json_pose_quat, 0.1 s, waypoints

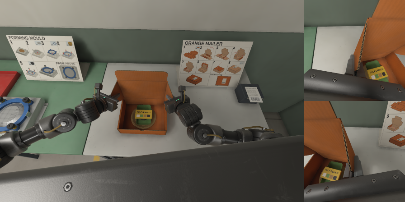R 476 -143 187, 79 18 -58, 24 -97 4, 3. L 518 130 187, 70 -41 -59, -52 -85 -3, 3. Base. Head -7 60. Camera 116 -9 791, 49 -6 -87, -12 -99 0
{"right": {"position": [0.476, -0.143, 0.187], "rotation": [0.040, -0.882, -0.118, -0.455], "gripper": 0.003}, "left": {"position": [0.518, 0.130, 0.187], "rotation": [0.109, 0.855, -0.249, 0.441], "gripper": 0.003}, "base": [0.000, 0.000, 0.000], "head": [-0.120, 1.050]}

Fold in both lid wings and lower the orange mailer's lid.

{"right": {"position": [0.469, -0.132, 0.183], "rotation": [-0.006, -0.874, -0.006, -0.486]}, "left": {"position": [0.509, 0.121, 0.183], "rotation": [0.069, 0.862, -0.142, 0.481]}, "head": [-0.122, 1.048]}
